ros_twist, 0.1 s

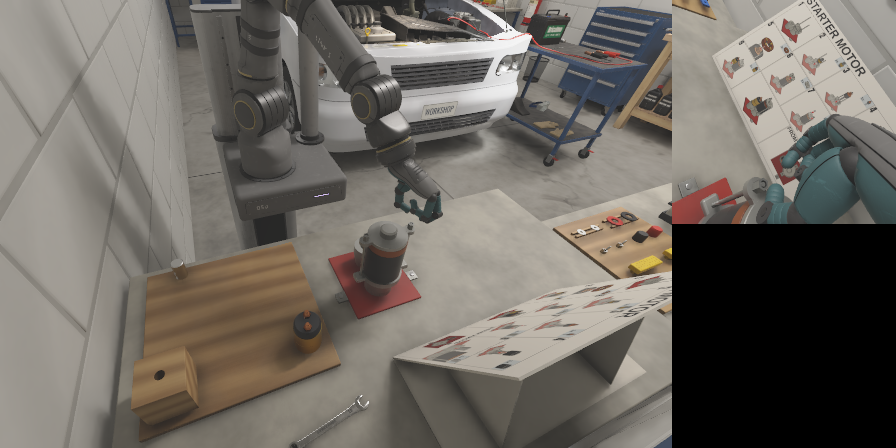R 452 193 1010, 0 0 -100, 90 43 0, 10, tips 14 23 90, 15 55 91, 5 36 62. Base. Camera 799 -112 1379, -68 30 -67, 37 93 4

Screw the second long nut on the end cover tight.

twist: {linear: {x: 0.001, y: -0.001, z: -0.074}, angular: {x: 0.00, y: 0.00, z: 0.00}}
gripper: {position: 0.010}
thumb: {thumb_x: 0.000, thumb_y: 0.000, thumb_z: 0.000}
index: {index_x: 0.000, index_y: 0.000, index_z: 0.000}
middle: {middle_x: 0.000, middle_y: 0.000, middle_z: 0.000}
cmd_vel: {linear: {x: 0.000, y: 0.000}, angular: {z: 0.00}}
